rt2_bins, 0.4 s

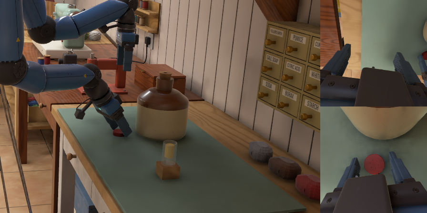R 456 38 32, 54 19 -82, 34 -94 0, 65. L 518 304 184, 0 0 -100, 0 -100 0, 94. Base. Camera 61 -1561 586, 30 91 -28, 95 -29 8

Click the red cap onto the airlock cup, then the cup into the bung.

0 128 129 125 128 128 128 104 128 128 128 128 128 128 0 128 128 128
